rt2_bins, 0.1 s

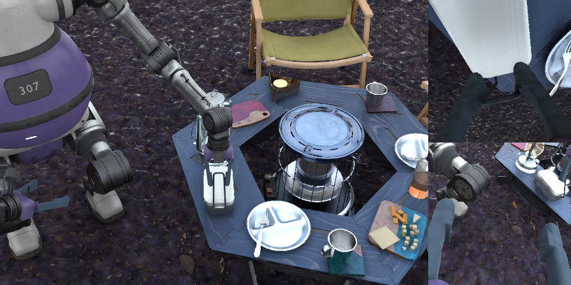R 362 -57 279, -42 78 -46, 88 47 -2, 100. L 429 434 118, 24 -14 -96, 50 87 0, 35. Camera 1378 -132 1280, -64 37 -67, 51 86 -1

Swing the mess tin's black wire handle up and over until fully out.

0 128 128 128 128 128 128 0 136 123 132 126 124 128 166
